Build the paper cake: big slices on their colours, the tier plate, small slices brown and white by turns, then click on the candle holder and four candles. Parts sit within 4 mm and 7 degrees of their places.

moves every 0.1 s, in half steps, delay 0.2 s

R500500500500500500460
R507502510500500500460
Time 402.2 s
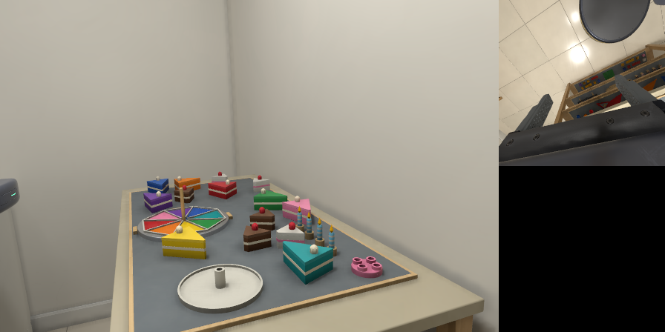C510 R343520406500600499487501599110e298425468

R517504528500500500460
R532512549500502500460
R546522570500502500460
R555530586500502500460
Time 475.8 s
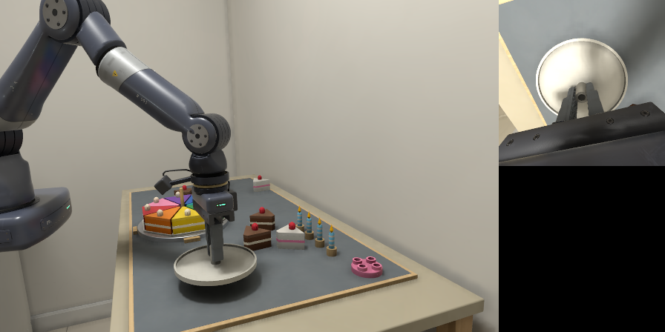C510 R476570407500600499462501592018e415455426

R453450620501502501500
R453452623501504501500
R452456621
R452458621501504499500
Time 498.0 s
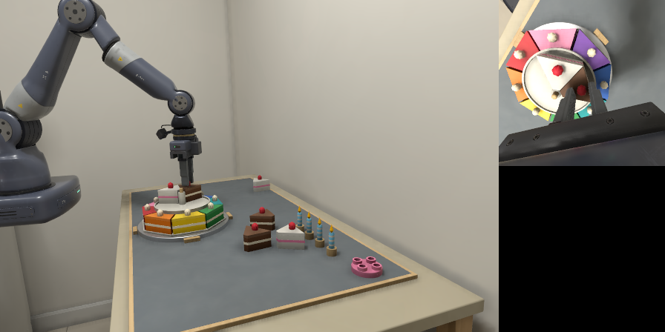C510 R450557495500600500520500598025e389440492

R539472551497492491500
R554488573499486487500
R569502592501482486500
R577510603499482484500
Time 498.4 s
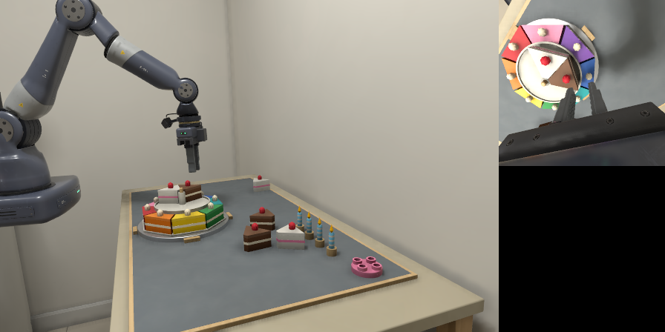C510 R457551504504600498516501599025e388439495

R580516609499480482500
R580518609499480482500
R584518611502480482500
R584520611502480482500
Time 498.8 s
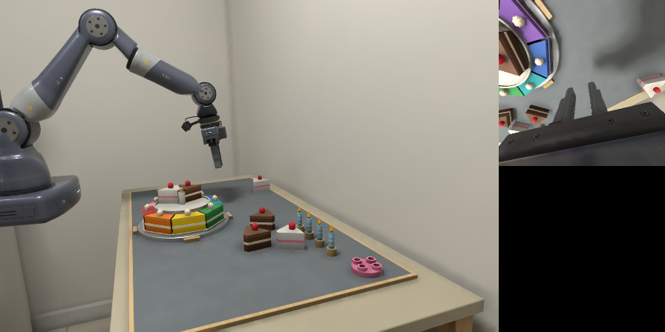C510 R476554529518598499500501600025e397450509

R581524608502480482500
R580528609505480482500
R576530602506480483500
R567534593505482485500
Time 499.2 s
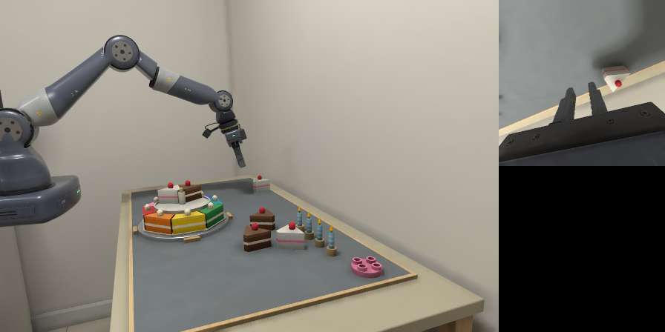C510 R494559553530595504485501599025e406467521

R551538570502488487500
R532544544503492492500
R516544520503496494500
R507538504
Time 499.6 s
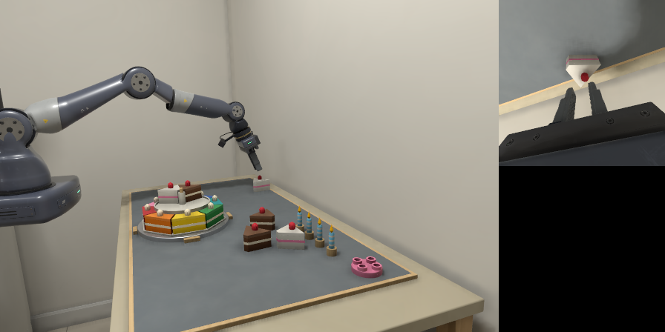C510 R505567569536593508476501597025e411484527

R501526499
R500510497
hold
hold
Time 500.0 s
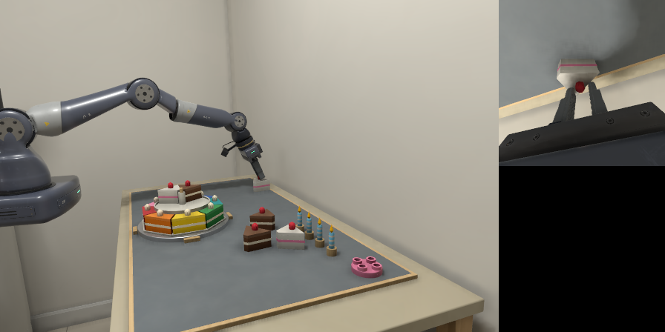C510 R507574571538592510475500597025e413492529

hold
hold
hold
R497496497
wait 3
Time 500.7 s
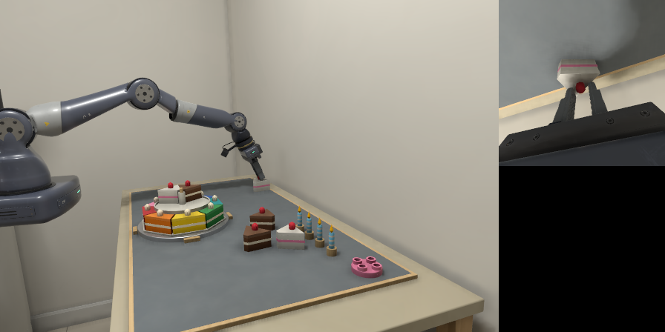C510 R507574571538592510475500597025e413492529

R500498497500500500495
R502500496
R499500496500500500495
hold
R499496499500500500495
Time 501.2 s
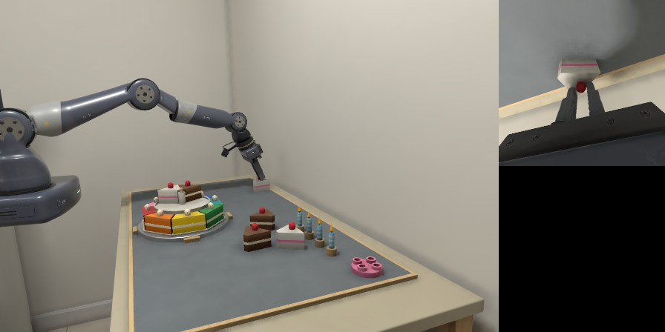C510 R507574570538592510475500597015e413492529

hold
hold
R497496497
R497482497500500500496
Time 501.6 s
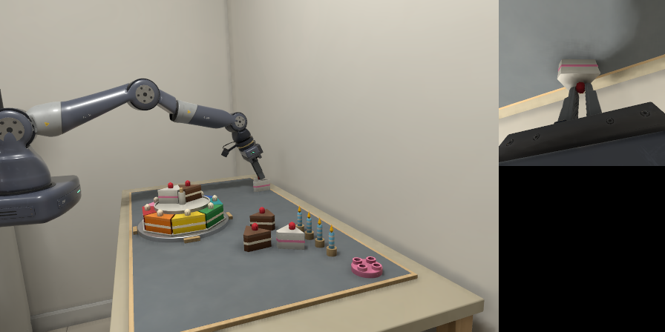C510 R507574570538592510475500597014e413492529

R496466493500502500505
R484454468500506500500
R471446440500512500500
R455442411500520500500
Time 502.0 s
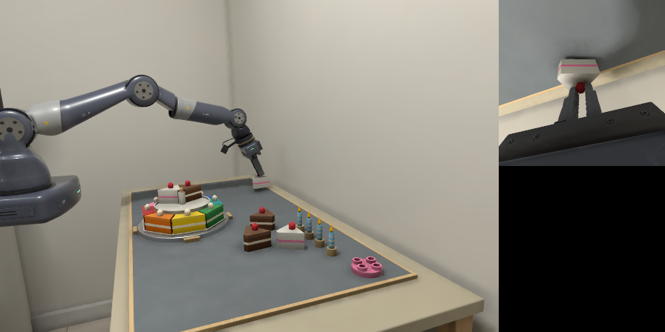C510 R507570569538592509476500597014e412490529

R444444393500524500500
R441448383500524500500
R438452380500526503500
R438454380500528503500
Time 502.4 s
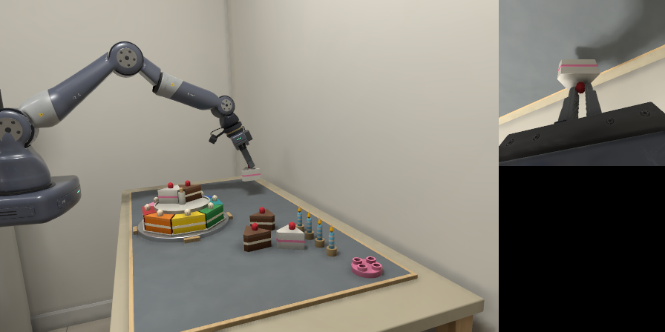C510 R495557546540592503492500600014e403461517

R438456377499528501500
R437460379499526501500
R437462379500526500500
R438464377500526500500
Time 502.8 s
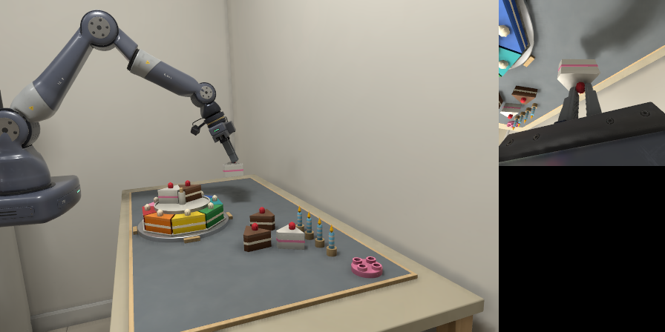C510 R482547520539592495513500599014e392444505

R439472379499528501500
R449490398499524501500
R458508416499518501500
R471532445499512501500
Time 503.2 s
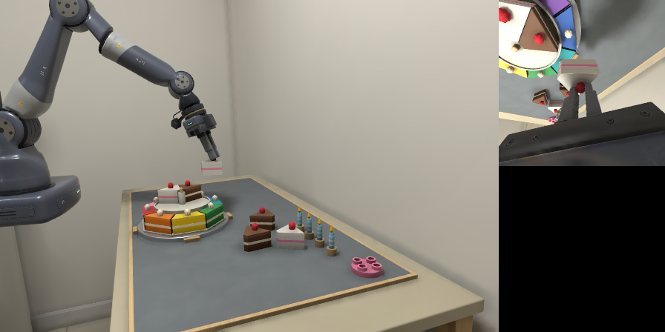C510 R470542498538592489530500596014e383436497

R483548470500508500500
R492550486
R497540494
R499520499
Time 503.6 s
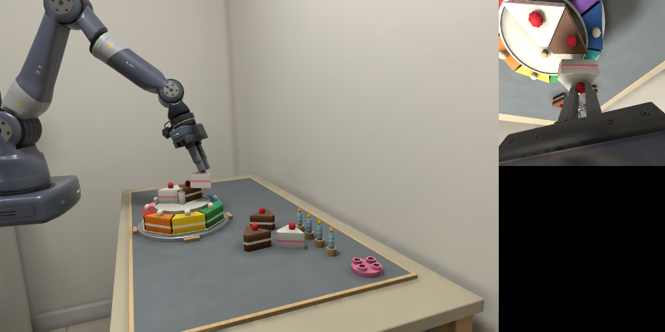C510 R464549488536592486537500593014e382435492

hold
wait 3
R500500500
hold
R499498501
